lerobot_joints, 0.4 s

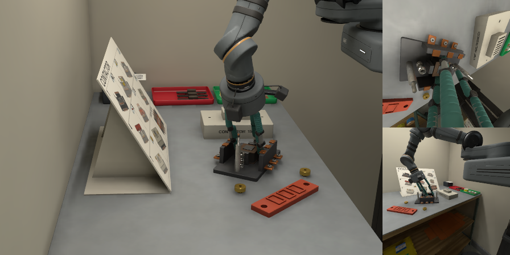R joints -12 -29 63 88 -27 65 2, 455 193 903, -23 -39 -89, 52 -82 23, 55. Torso joints 877. Base. Camera 722 1446 1427, -9 -93 -36, -100 9 1
{"j1.pos": -12.2, "j2.pos": -29.5, "j3.pos": 63.1, "j4.pos": 88.1, "j5.pos": -27.3, "j6.pos": 64.5, "j7.pos": 2.0, "grip.pos": 43, "t1.pos": 877.3, "forward.pos": 0.0, "left.pos": 0.0, "turn_left.pos": 0.0}

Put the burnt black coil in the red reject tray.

{"j1.pos": -12.1, "j2.pos": -29.6, "j3.pos": 60.0, "j4.pos": 89.5, "j5.pos": -27.7, "j6.pos": 66.5, "j7.pos": 1.0, "grip.pos": 40, "t1.pos": 877.4, "forward.pos": 0.0, "left.pos": 0.0, "turn_left.pos": 0.0}
